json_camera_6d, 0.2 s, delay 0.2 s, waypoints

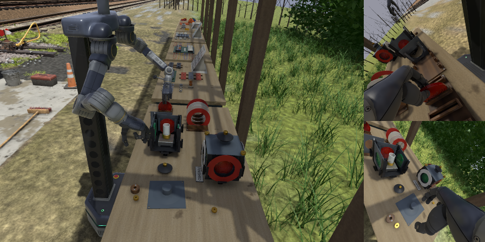R -189 83 945, -5 87 48, 88 -19 43, 58, tips 15 10 124, 24 83 125, 6 83 125, -10 40 66, -21 39 59. L -130 -144 1774, -4 89 45, 3 -45 89, 1, tips 15 -38 123, 23 -53 126, 6 -54 125, -10 -40 63, -21 -40 57. Base. Camera 841, 5 -87 -48
{"right": {"position": [-0.189, 0.083, 0.945], "rotation": [-0.472, -0.446, 0.760, 0.880, -0.193, 0.434], "gripper": 0.058, "thumb": [0.015, 0.010, 0.124], "index": [0.024, 0.083, 0.125], "middle": [0.006, 0.083, 0.125], "ring": [-0.010, 0.040, 0.066], "little": [-0.021, 0.039, 0.059]}, "left": {"position": [-0.130, -0.144, 1.774], "rotation": [-0.999, -0.052, 0.003, 0.026, -0.451, 0.892], "gripper": 0.001, "thumb": [0.015, -0.038, 0.123], "index": [0.023, -0.053, 0.126], "middle": [0.006, -0.054, 0.125], "ring": [-0.010, -0.040, 0.063], "little": [-0.021, -0.040, 0.057]}, "base": [0.000, 0.000, 0.000]}

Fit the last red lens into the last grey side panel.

{"right": {"position": [-0.189, 0.083, 0.945], "rotation": [-0.472, -0.441, 0.763, 0.880, -0.190, 0.435], "gripper": 0.057, "thumb": [0.015, 0.011, 0.124], "index": [0.024, 0.083, 0.125], "middle": [0.006, 0.083, 0.125], "ring": [-0.010, 0.040, 0.065], "little": [-0.021, 0.039, 0.059]}, "left": {"position": [-0.130, -0.158, 1.766], "rotation": [-0.999, -0.052, 0.003, 0.026, -0.451, 0.892], "gripper": 0.000, "thumb": [0.025, -0.090, 0.083], "index": [0.015, -0.022, 0.107], "middle": [0.004, -0.028, 0.106], "ring": [-0.010, -0.040, 0.059], "little": [-0.021, -0.040, 0.054]}, "base": [0.000, 0.000, 0.000]}
